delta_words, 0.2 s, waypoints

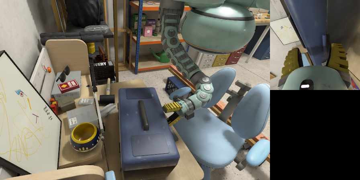R 171 488 422, -89 30 -35, 31 95 2, 69. Camera 649, 4 63 78, 100 -6 0

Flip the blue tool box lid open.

R left 12 near 1 tipleft 1 close 4
